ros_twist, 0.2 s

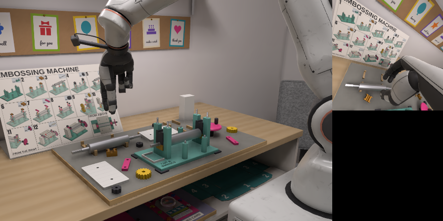R 671 185 169, -8 1 -100, 91 -40 -8, 35, tips 21 38 177, 34 94 179, 9 95 178, -14 57 94, -30 56 84. Base. Camera -160 634 415, 75 -61 -27, -63 -78 2

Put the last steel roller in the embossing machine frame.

twist: {linear: {x: 0.050, y: 0.023, z: -0.197}, angular: {x: -0.01, y: 0.06, z: 1.11}}
gripper: {position: 0.035}
thumb: {thumb_x: 0.000, thumb_y: 0.000, thumb_z: 0.000}
index: {index_x: 0.000, index_y: 0.000, index_z: 0.000}
middle: {middle_x: 0.000, middle_y: 0.000, middle_z: 0.000}
ring: {ring_x: 0.000, ring_y: 0.000, ring_z: 0.000}
little: {little_x: 0.000, little_y: 0.000, little_z: 0.000}
cmd_vel: {linear: {x: 0.000, y: 0.000}, angular: {z: 0.00}}
